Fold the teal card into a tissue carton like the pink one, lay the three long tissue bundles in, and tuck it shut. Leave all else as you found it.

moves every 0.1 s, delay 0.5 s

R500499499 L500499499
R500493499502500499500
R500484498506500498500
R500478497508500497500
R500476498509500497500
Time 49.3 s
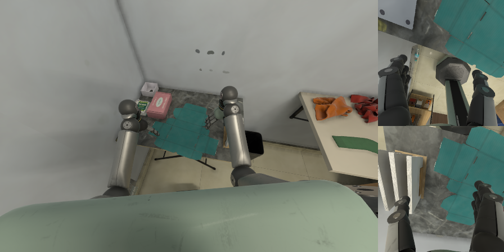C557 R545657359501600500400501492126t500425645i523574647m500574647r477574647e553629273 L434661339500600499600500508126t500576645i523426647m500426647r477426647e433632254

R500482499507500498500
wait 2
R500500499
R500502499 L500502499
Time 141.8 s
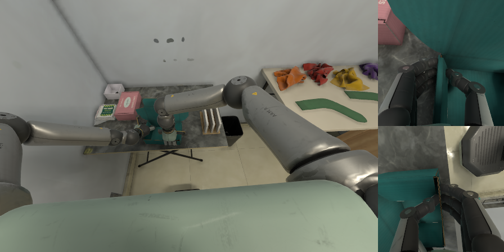C557 R474670336500600505497505400000t500491641i523505645m500505645r477506645e539567325 L431677363507569572600492498013t500517643i523487645m500486645r477485645e377568288

Lt500480491
L497503500500499496500t500479491m500511496r500508498
L496503500500499493500
L496502499500500495500t500478491i500512495m500512496r500509498
hold
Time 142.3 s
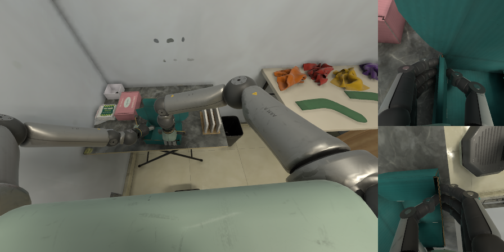C557 R474670336500600505497505400000t500491641i523505645m500505645r477506645e539567325 L430677363509569572599490498013t500517643i523488644m500486645r477485645e377568288

L497502500500499499500
hold
hold
L497503500500499496500
L497503500500499493500e496505493
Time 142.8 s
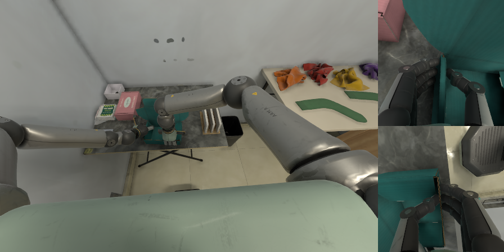C557 R474670336500600505497505400000t500491641i523505645m500505645r477506645e539567325 L430677363514569571599483497013t500517644i523489644m500487645r477484645e376568286

L497503500500499494500
Lt500477489i500509496r500511497
hold
L498502500
hold
hold
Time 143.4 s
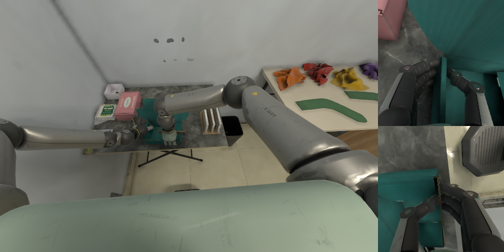C557 R474670336500600505497505400000t500491641i523505645m500505645r477506645e539567325 L430677363517568571597478497013t500518644i523490644m500487645r477484645e374569284

L502504501499499506500t500488495i500504498m500505498r500506498
L506505503499500513500t500501500i500501500m500501500r500501500
L507507503498500518500i500500499m500499500r500499500
Ri500490496m500488494r500490496 L507508502498500520500i500501500
L507507501498500520500t500501500i500502499r500498500
L505505500498500518500t500501500i500503499m500500499r500498500
L504505499498500514500t500503500i500503498m500499499r500497500
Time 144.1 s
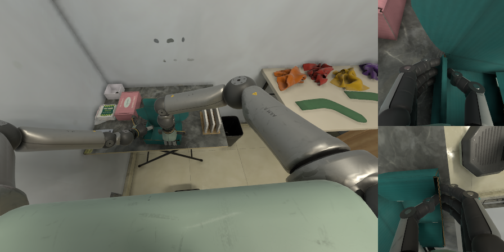C557 R474670336500600505497505400000t500491641i523505645m500505645r477506645e539567325 L431677364512569571599486497014t500517644i523488644m500486646r477484645e377568287

L503505499499500510500i500505498r500498500
Lt500502500i500508497r500499500
Li500509497
Li500511497
Li500512497
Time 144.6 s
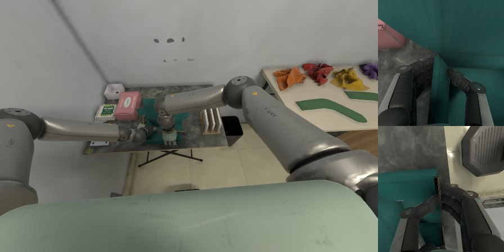C557 R474670336500600505497505400000t500491641i523506645m500505645r477505645e539567325 L432679364490571569599516498021t500521644i523481645m500483646r477482645e386570296

Lt500501500i500500501m500497501r500499501
L501500498i500498501r500502501
L500500498i500497501r500503501
L498499499500500499500
L497499499500500497500t500501500r500505500
L496499500500500495500r500505500
